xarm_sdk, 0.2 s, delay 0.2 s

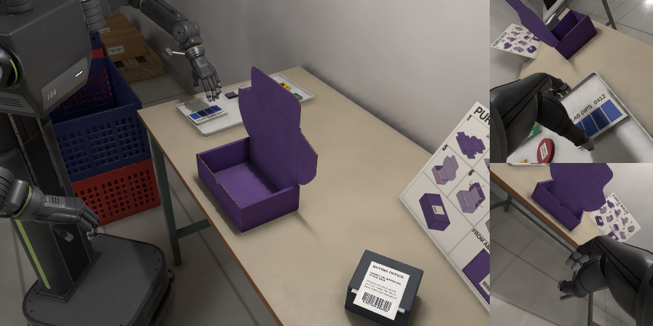R 359 -358 150, 8 5 -100, 76 64 9, 26, tips 13 20 104, 18 59 106, 4 58 105, -11 59 102, -23 61 92. L 350 354 89, 1 -2 -100, -78 63 -2, 81, tips 12 10 103, 17 -88 104, 3 -88 105, -10 -89 102, -23 -87 86. Base. Camera 882 -872 802, -25 76 -60, 96 29 -3
right.set_servo_cartesian([358.7, -357.6, 149.9, 174.8, 0.5, 129.9])
right.set_gripper_position(277)
right.move_thumb(12.9, 19.8, 104.0)
right.move_index(17.7, 59.0, 105.7)
right.move_middle(3.7, 58.5, 105.2)
right.move_ring(-10.8, 59.3, 102.2)
right.move_little(-22.5, 60.9, 91.9)
left.set_servo_cartesian([349.5, 353.7, 89.0, -178.8, -0.2, -129.0])
left.set_gripper_position(850)
left.move_thumb(12.3, 9.8, 103.5)
left.move_index(17.2, -88.0, 104.3)
left.move_middle(3.5, -88.2, 105.1)
left.move_ring(-10.4, -88.6, 102.5)
left.move_little(-23.1, -87.0, 85.9)
base.move(0.0, 0.0, 0.0)

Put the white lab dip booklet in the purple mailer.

right.set_servo_cartesian([359.1, -360.7, 148.6, 174.7, 0.4, 129.9])
right.set_gripper_position(275)
right.move_thumb(12.9, 20.4, 104.0)
right.move_index(17.7, 58.5, 105.2)
right.move_middle(3.7, 58.0, 105.1)
right.move_ring(-10.8, 59.4, 102.1)
right.move_little(-22.6, 60.2, 91.9)
left.set_servo_cartesian([349.9, 350.8, 90.0, -178.9, -0.1, -129.0])
left.move_index(17.2, -88.1, 104.3)
left.move_middle(3.5, -87.6, 105.0)
left.move_ring(-10.4, -88.8, 102.4)
left.move_little(-23.3, -87.2, 86.7)
base.move(0.0, -0.5, 0.0)
